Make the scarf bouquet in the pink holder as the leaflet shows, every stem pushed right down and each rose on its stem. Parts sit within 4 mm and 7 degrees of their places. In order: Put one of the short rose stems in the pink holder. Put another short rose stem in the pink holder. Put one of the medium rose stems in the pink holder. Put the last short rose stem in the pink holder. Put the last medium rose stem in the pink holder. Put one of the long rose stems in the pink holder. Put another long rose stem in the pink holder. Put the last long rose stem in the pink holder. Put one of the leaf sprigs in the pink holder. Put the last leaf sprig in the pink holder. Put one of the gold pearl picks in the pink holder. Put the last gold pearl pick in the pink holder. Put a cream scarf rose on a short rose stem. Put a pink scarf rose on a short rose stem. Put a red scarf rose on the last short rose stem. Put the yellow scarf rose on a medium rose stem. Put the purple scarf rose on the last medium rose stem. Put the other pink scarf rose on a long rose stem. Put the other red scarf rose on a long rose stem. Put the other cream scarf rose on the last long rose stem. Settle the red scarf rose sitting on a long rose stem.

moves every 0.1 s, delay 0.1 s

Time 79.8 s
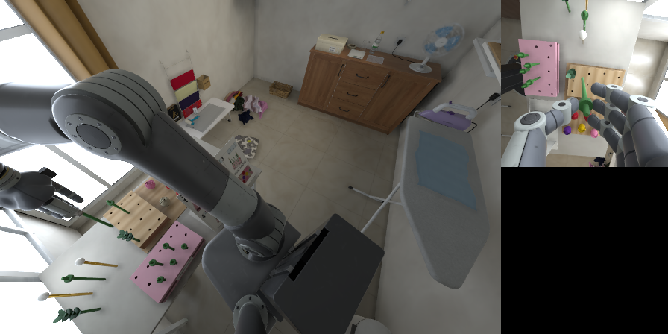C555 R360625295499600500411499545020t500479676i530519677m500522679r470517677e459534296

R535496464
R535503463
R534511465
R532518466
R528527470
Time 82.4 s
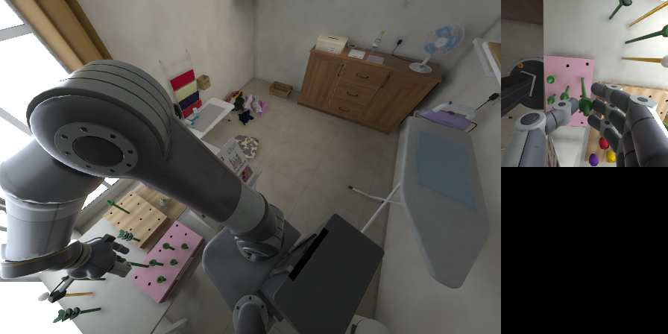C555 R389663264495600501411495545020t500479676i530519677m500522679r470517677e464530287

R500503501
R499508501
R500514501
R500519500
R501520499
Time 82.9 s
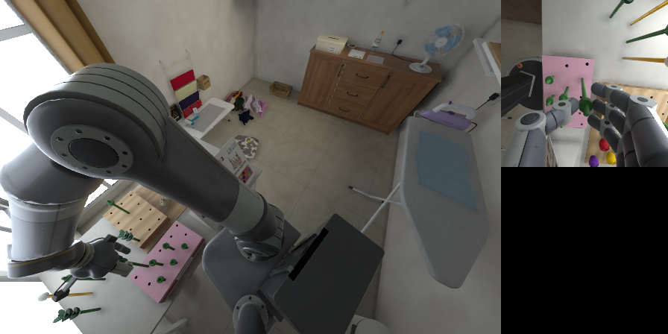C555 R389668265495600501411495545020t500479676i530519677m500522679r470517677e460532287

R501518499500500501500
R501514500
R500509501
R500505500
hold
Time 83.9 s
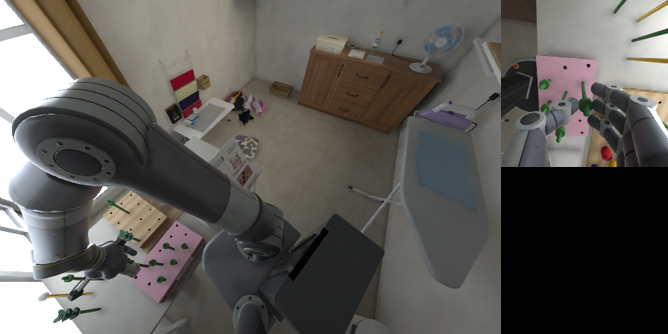C555 R389676264495600501411495545021t500479676i530519677m500523679r470517677e456535287

Rt500497500i500503500m500503500r500503500
Rt500496500i500505500m500504500r500505500
Rt500492500i500509501m500507500r500509501
Rt500491500r500510501
Ri500506501
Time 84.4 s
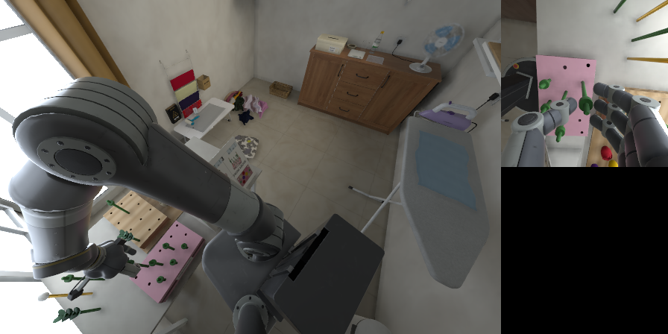C555 R389676265495600501411495545032t500473676i530525677m500528679r470524678e456535287

Rr500505500
Ri500502500
Rm500500499
hold
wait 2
R500496500
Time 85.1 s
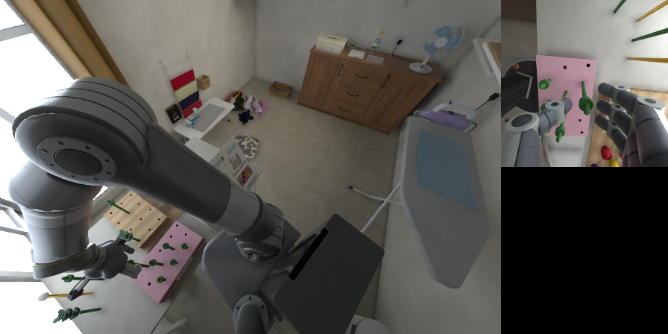C555 R389676265495600501411495545040t500467676i530530678m500531678r470530678e456535287

R500489500
R497478499
R491467498
R480463496500500499500
R467466493
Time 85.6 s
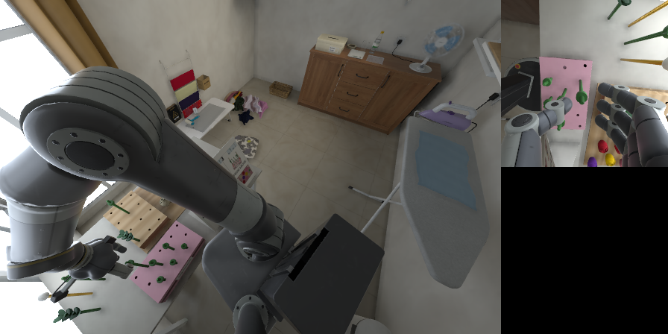C555 R384662264495600501411494545040t500467676i530530678m500531678r470530678e461532287

R456475491500500498500
R450486490499500498500
R447495490499500498500
R446501490500500498500
R446504489500500499500
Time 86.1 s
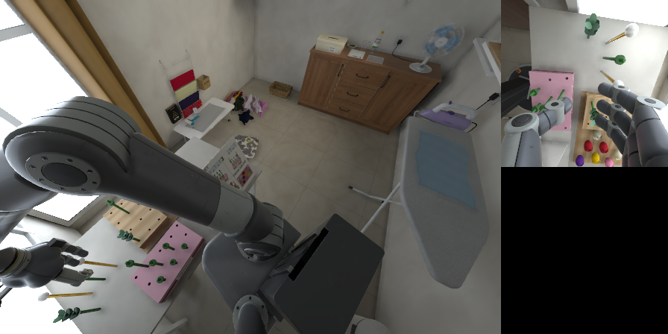C555 R358655258499600501411499545040t500467676i530530678m500531678r470530678e443544285

R447506489499500499500
R454509491
R465516494
R479517496
R492513498
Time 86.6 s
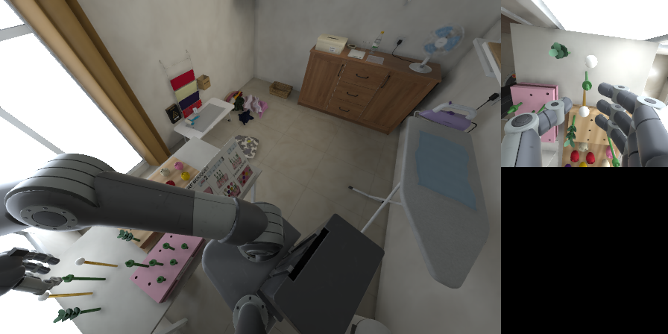C555 R336661253501600500411501545040t500467676i530530678m500531678r470530678e426563280

R499507500
hold
hold
R500500500
hold
R500503500
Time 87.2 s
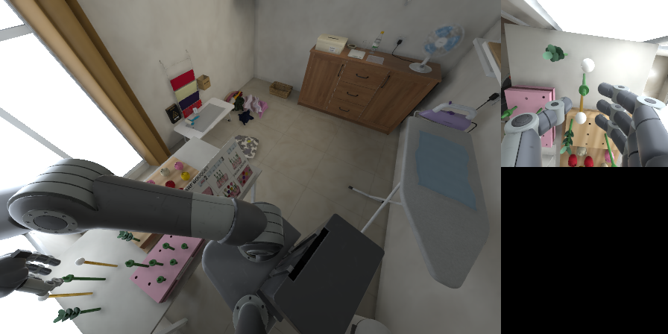C555 R335663253500600500411500545040t500467676i530530678m500531678r470530678e426564280

R500509499e497505503
R500515499e495507503
R500520500
R500519500
R501515500
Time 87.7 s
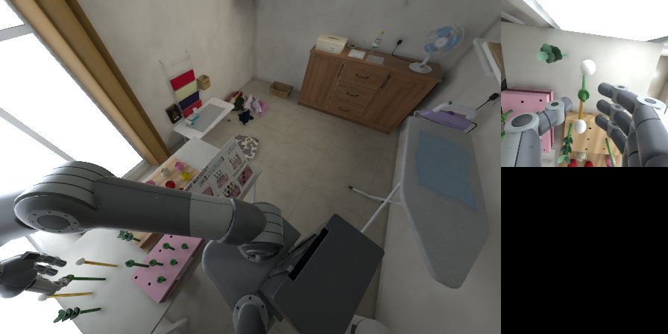C555 R335671253500600500411500545040t500467676i530530678m500531678r470530678e424567281

R500507500
R500502500
hold
hold
R500507500t500509500i500492500m500492500r500492500
R500513500t500512500i500488500m500489500r500488500
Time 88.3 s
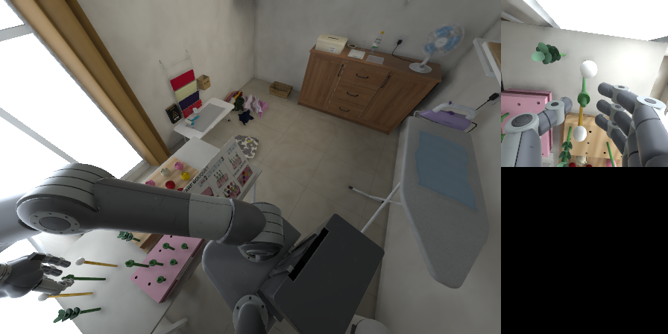C555 R335674253500600500411500545038t500468676i530529678m500530678r470529678e423569281

R500514500t500512500i500488500m500489500r500488500
R500510500t500502499i500499500m500499500r500499500
R501505500t500505498i500498499m500498499r500498499
Rt500505498m500497499
Rr500497499
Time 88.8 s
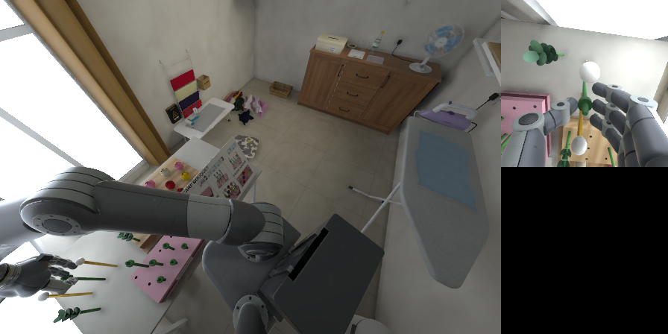C555 R335679253500600500411500545021t500478675i530520677m500522678r470520678e422571281

hold
Ri500499500m500496499
Rm500495499
R500498500
R500493500
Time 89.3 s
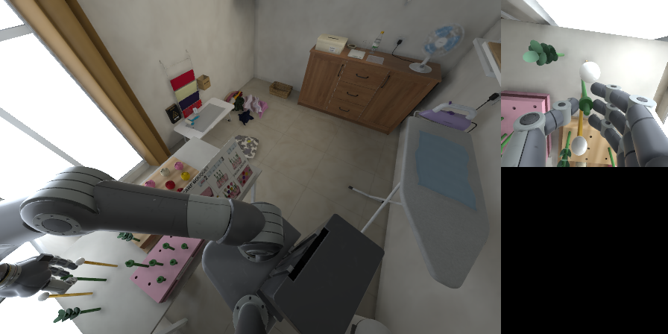C555 R335679253500600500411500545020t500479675i530518677m500523678r470518677e422571281

R500485500t500502500
R500472500m500496499
R501462500
R506455502
R514455506
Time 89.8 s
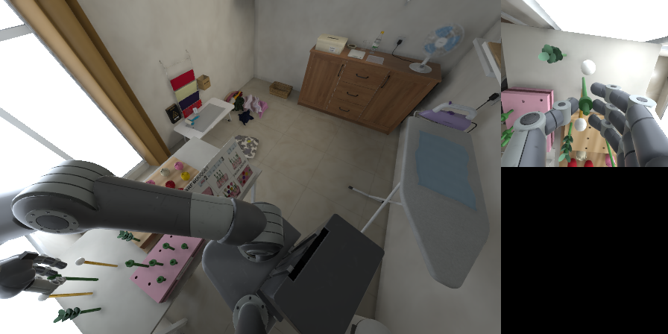C555 R336662253499600500411500545020t500479676i530518677m500523678r470518677e427563281

R527465512
R540478518
R546490522
R547497522
R547500521
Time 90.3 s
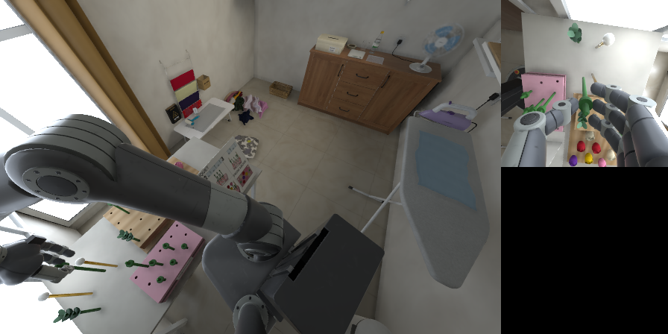C555 R357652263499600500411499545020t500479676i530518677m500523678r470518677e445543287

R548500521e535475511
R548500522e535477509
R548501522e535479505
R548502521e536481502
R546503520
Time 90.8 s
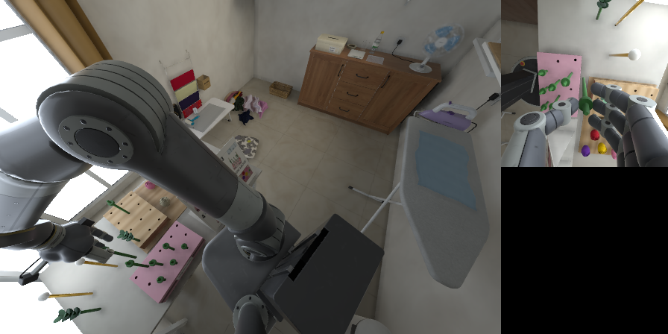C555 R383652275499600500411499545020t500479676i530518677m500523678r470518677e466530291

R539506518
R529509514
R516510507
R506508503
R501505501
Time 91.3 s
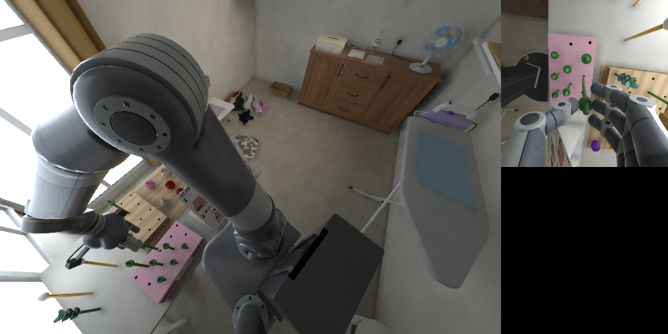C555 R397657281499600500411500545020t500479676i530518677m500523678r470518677e474526291

hold
hold
hold
R501504499501500501500
R502508498501500502500
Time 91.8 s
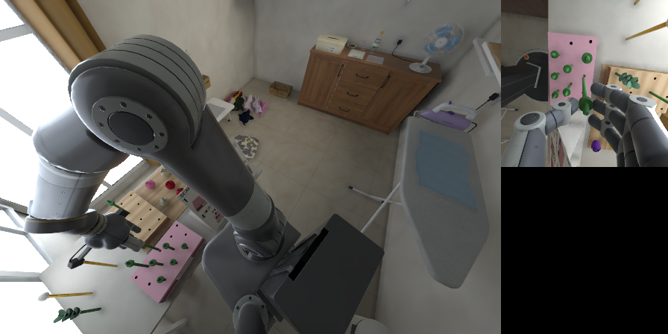C555 R397658281499600500411499545020t500479676i530518677m500523678r470518677e474526291

R502508497
R501507498500500502500
R500508500
R500508500
hold
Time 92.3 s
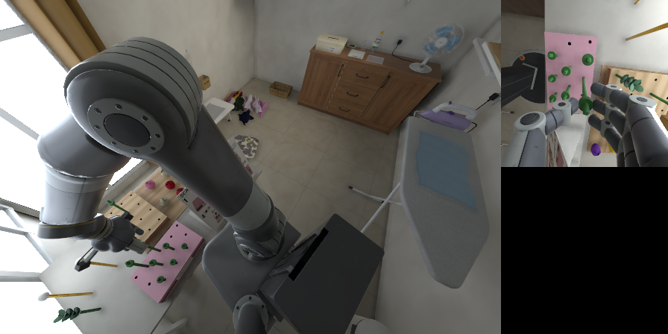C555 R397662280497600501411497545020t500479676i530518677m500523678r470518677e472527291

R500501500
hold
hold
R500504500
R500509500
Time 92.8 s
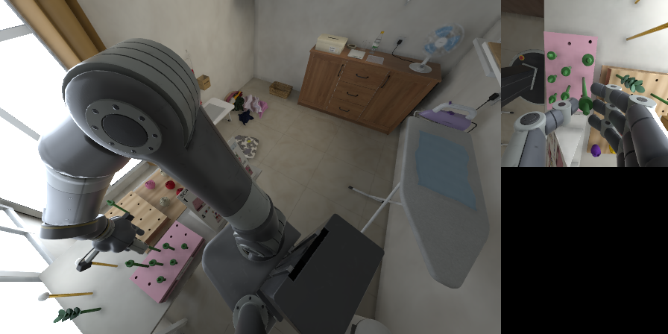C555 R397663280497600501411497545020t500479676i530518677m500523678r470518677e471527291

R500515501
R500519501
R501520501
R501519500
R501515500
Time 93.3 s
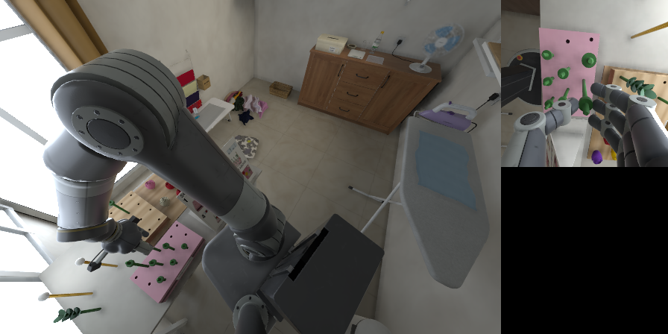C555 R397673280497600501411497545020t500479676i530518677m500523678r470518677e464531293

R501510500
hold
R500501500
hold
hold
Rt500501499
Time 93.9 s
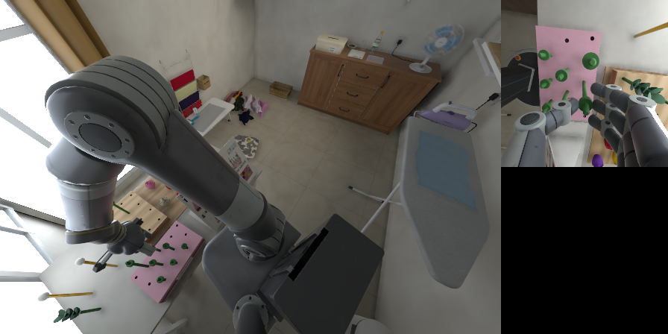C555 R397676280497600501411497545022t500478676i530519677m500523679r470519677e462532293

Rt500501500m500499500
Rt500499500i500501500m500501500r500501500
Rt500498500i500503500m500502500r500503500
Rt500496500i500504500m500504500r500504500
Rt500495500i500505500m500505500r500505500
Rt500491500i500509501m500507500r500509501
Rt500492500i500508501m500504500r500508501
hold
Ri500503500r500503500
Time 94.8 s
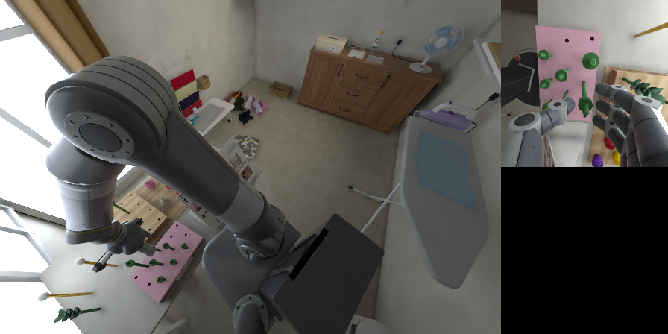C555 R398676280497600501411497545037t500469676i530528678m500530679r470528678e462532293

hold
R500499501
R500498501
R500492500
R500485500
